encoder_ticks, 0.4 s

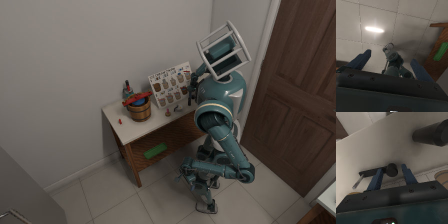R joints 62 90 -114 99 -101 39 65, 251 -514 783, 1 0 -100, 78 63 1, 52. L joints -45 19 6 127 20 -80 50, 159 302 753, 3 -2 -100, 69 -72 4, 110. Torso joints 467. Base. Camera 48 935 1939, 22 -70 -68, -97 -25 -6
2755,3071,754,3169,900,2487,2789,52,1541,2269,2122,3489,2273,1134,2617,110,467,0,0,2048

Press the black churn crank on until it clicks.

2754,3072,754,3170,899,2486,2790,13,1541,2269,2122,3489,2273,1134,2617,110,467,0,0,2048
